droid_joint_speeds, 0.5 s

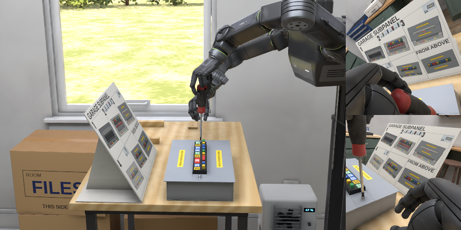R joints 62 41 -85 109 35 -32 79, 511 9 114, -3 59 -81, 94 28 17, 18, tips 13 24 104, 20 54 105, 5 55 105, -8 34 56, -18 33 50. L joints 123 35 -124 113 71 -69 100, 537 145 246, 0 -1 -100, -95 -33 0, 26, tips 13 -20 104, 21 -58 106, 5 -58 105, -8 -36 47, -18 -35 43. Torso joints 751. Base. Camera 861 1698 619, -14 -95 -27, -99 15 -1

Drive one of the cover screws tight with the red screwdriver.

[0.00, 0.00, 0.00, -0.01, 0.01, 0.01, -0.01, 0.78, 0.000, 0.000, 0.000, 0.000, 0.000, 0.000, 0.000, 0.000, 0.000, 0.000, 0.000, 0.000, 0.000, 0.000, 0.000, -0.12, 0.46, 0.07, -0.12, 0.41, 1.03, -2.25, 0.86, 0.000, 0.000, 0.000, 0.000, 0.000, 0.000, 0.000, 0.000, 0.000, 0.000, 0.000, 0.000, 0.000, 0.000, 0.000, 0.000, 0.000, 0.000, 0.000]
